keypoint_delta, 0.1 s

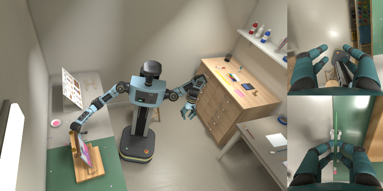R -409 1547 911, -6 100 -1, 33 1 -94, 1, tips 19 -7 131, 19 10 131, -19 9 130, -19 -8 130. L 477 1134 945, -4 95 -31, -98 -9 -15, 36, tips 19 26 131, 19 -26 131, -19 -26 131, -19 26 131. Base. Camera 1589, 8 70 71, 99 -12 0

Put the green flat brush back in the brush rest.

R500510501502499494499499503t500525485i499462471m499462471r499537470 L500500500496500500505500501t500500500i500499500m500500500r500500500
